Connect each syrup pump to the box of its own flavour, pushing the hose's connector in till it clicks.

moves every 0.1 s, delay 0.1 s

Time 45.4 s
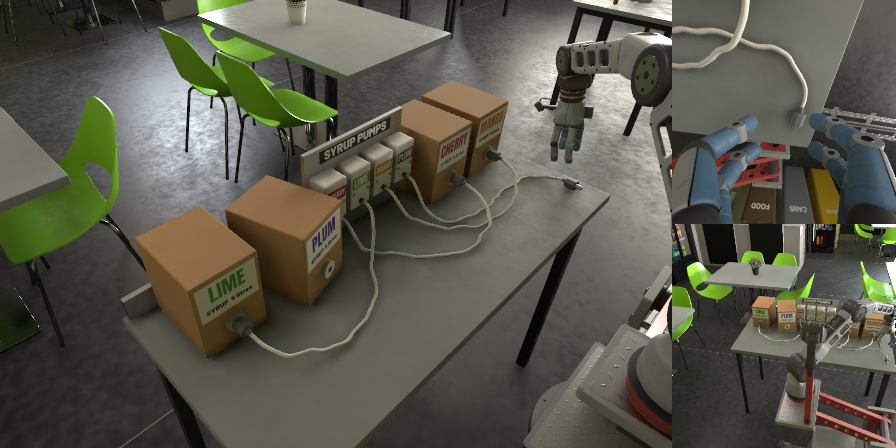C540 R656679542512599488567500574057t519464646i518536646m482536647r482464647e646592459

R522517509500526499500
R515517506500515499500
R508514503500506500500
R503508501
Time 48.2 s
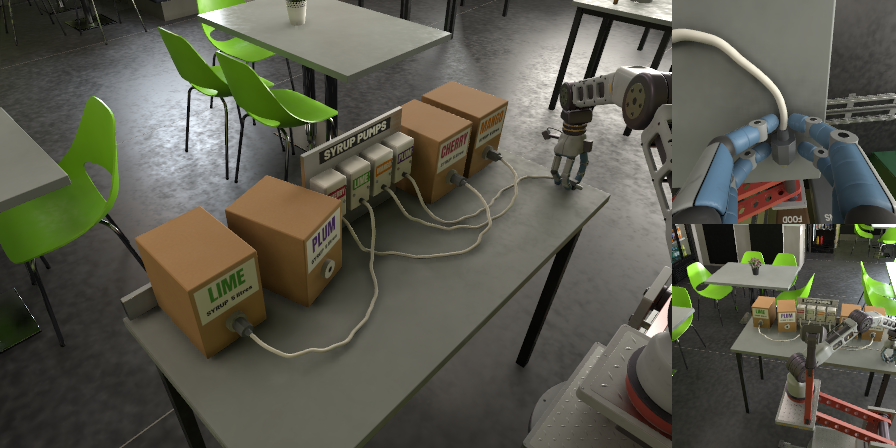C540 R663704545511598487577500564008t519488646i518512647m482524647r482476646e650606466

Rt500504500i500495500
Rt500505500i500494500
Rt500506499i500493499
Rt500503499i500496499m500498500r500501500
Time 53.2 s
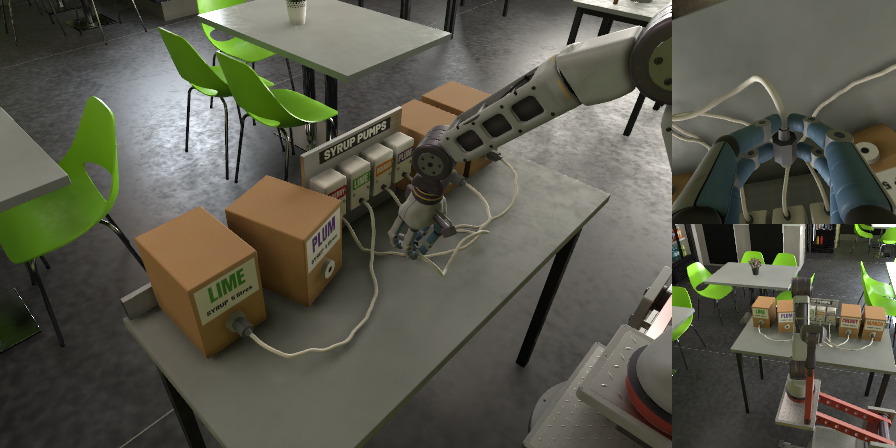C540 R532679444492599511421501439004t519491646i518511647m482520645r482482645e598557398

R448521470499470500500
R454524478499478500500
R462524486500487500500
R475520494500494501500
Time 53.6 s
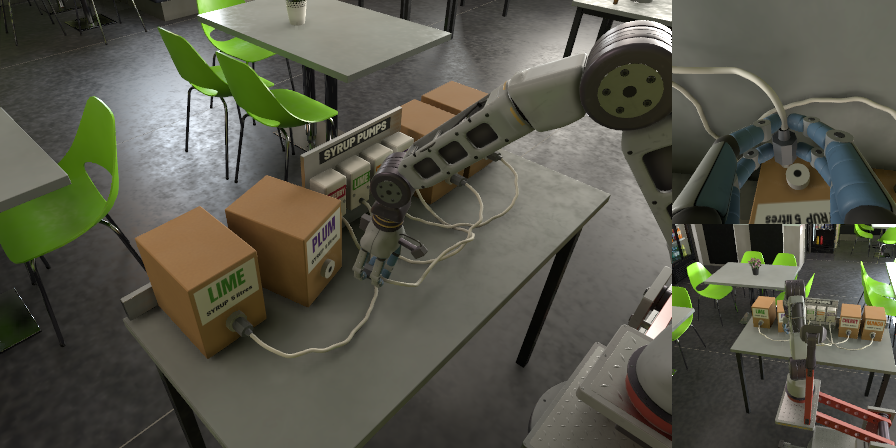C540 R513688435490599508445501417004t519491646i518511647m482520645r482482645e584566398

R485514498
hold
R498502501
hold
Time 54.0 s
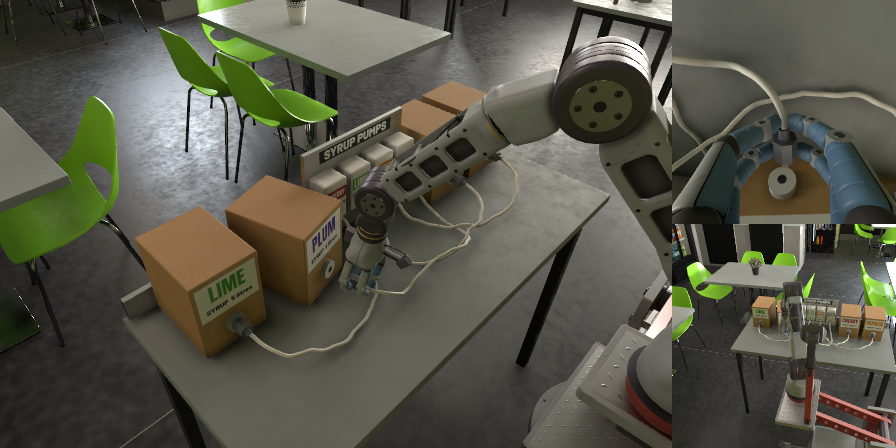C540 R509692434489599508446501416004t519491646i518511647m482520645r482482645e581569399

hold
R497501505500500501500
R493502510500499502500
R490503512
R489501510501500501500
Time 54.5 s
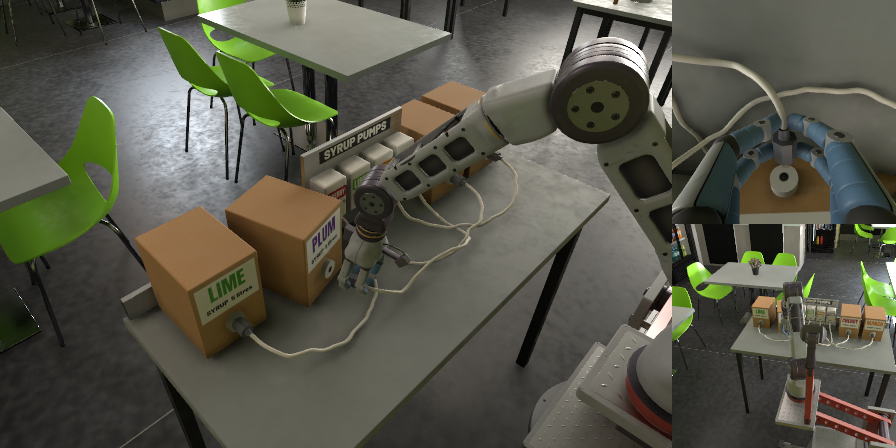C540 R508692437487599508447500415004t519491646i518511647m482520645r482482645e580570401

R489501507
R490500506
R491500505
R492500504
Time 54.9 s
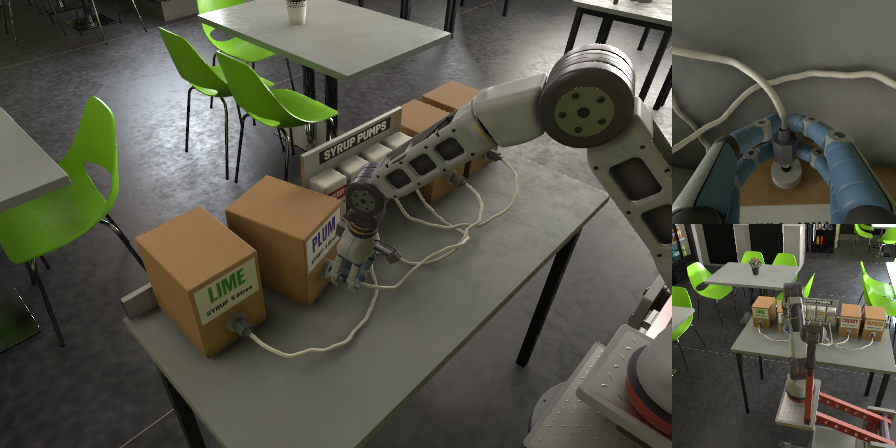C540 R503692440487599509447501415004t519491646i518511647m482520645r482482645e577573402

R495500502
hold
hold
hold
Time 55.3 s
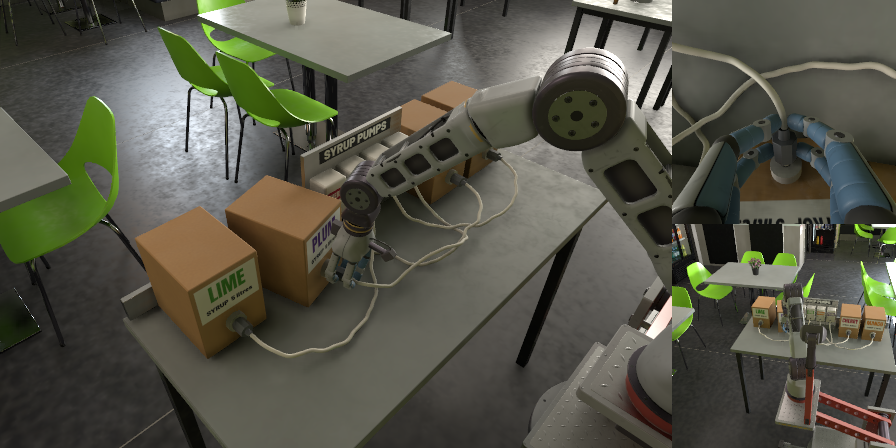C540 R502692441487599509447501415004t519491646i518511647m482520645r482482645e577573402

R496500502
R493500504
R491500505
R491500505
R490499505500500501500
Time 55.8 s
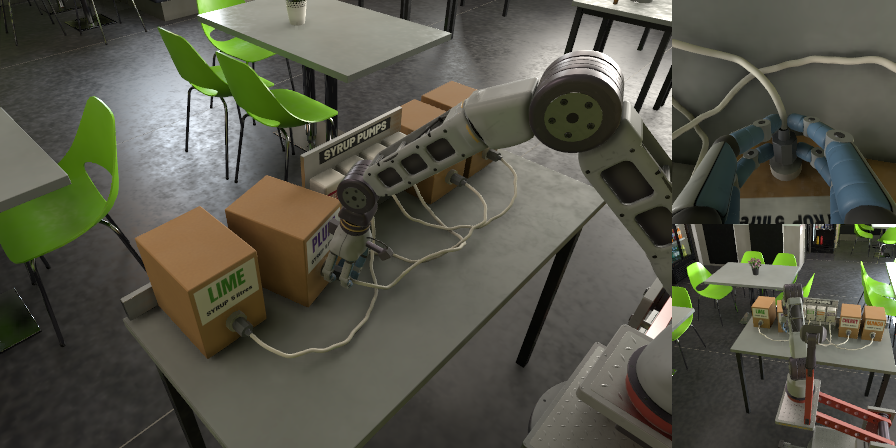C540 R500693442488599508447501415004t519491646i518511647m482520645r482482645e575575403

R489500506
R492500505
hold
hold
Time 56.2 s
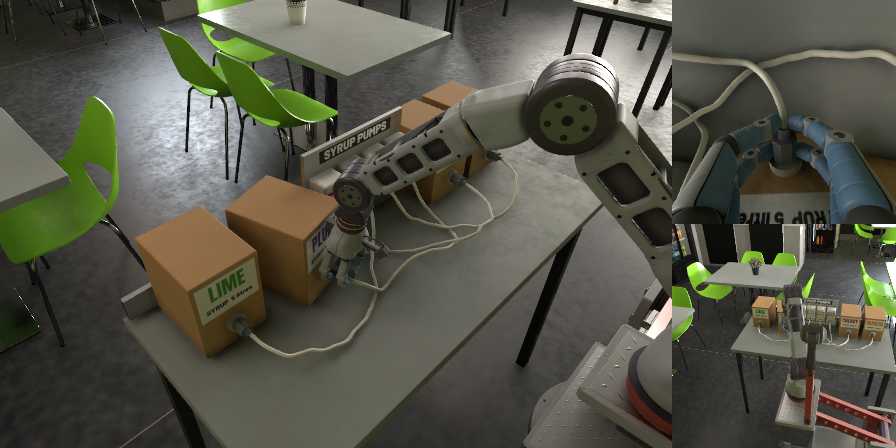C540 R499692443488599508447500415004t519491646i518511647m482520645r482482645e575576403

R497500501
R501500499
R502500499
hold
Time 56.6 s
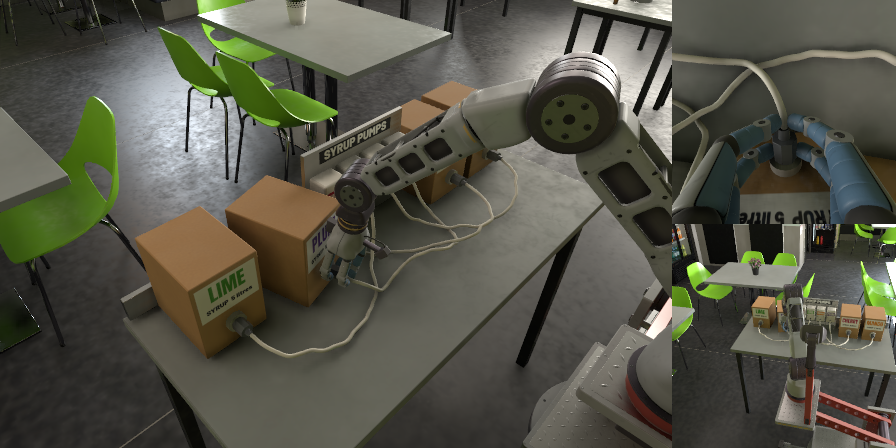C540 R499692443487599508447500415004t519491646i518511647m482520646r482482645e575575403

Rt499535475i500450459m500454469r500544471
Rt499538472i500447454m500450465r500548467
Rt499537472i500448454m500451465r500547467
Rt499527482i500459470m500460477r500538478
Rt500504495i500487491m500483494r500515495
Rt500486500i500511499m500503501r500496502
Rt499483501i500516500m500505501r500493502
Rt499482502i500518501m500506501r500493502
